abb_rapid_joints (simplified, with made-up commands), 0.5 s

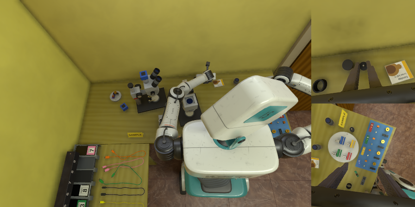R joints 95 70 -81 129 -80 100 140, 339 -280 258, -1 0 -100, -98 -18 1, 95. L joints 77 -5 -108 43 -117 52 -114, 673 -7 41, 51 1 -86, 1 -100 0, 22. Torso joints 374. Base. Camera -135 156 1240, 45 15 -88, 2 -99 -16
T_ROB_R: MoveAbsJ [95.4,69.7,-81.4,128.6,-79.7,99.7,139.8], v10, fine, tool0;
T_ROB_R: g_MoveTo 95.1;
T_ROB_L: MoveAbsJ [76.6,-5.3,-108.2,43.3,-117.0,52.3,-114.2], v10, fine, tool0;
T_ROB_L: g_MoveTo 21.7;
Set_torso [374.5];
Set_base [0.0,0.0,0.0];

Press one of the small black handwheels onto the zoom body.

T_ROB_L: MoveAbsJ [75.9,-5.7,-108.4,42.3,-117.1,51.7,-114.4], v20, fine, tool0;
T_ROB_L: g_MoveTo 0.0;
Set_base [0.1,-0.1,0.0];
